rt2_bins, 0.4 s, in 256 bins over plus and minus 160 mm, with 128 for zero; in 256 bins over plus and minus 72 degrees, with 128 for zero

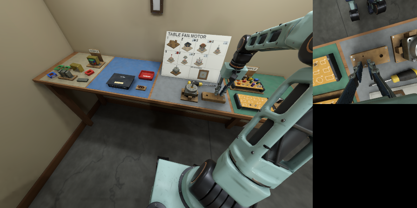R 541 -125 53, -1 -1 -100, 0 100 -1, 19. Base. Camera -6 152 522, 61 14 -78, 22 -98 0

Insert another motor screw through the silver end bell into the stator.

0 128 128 128 128 128 128 254 128 128 128
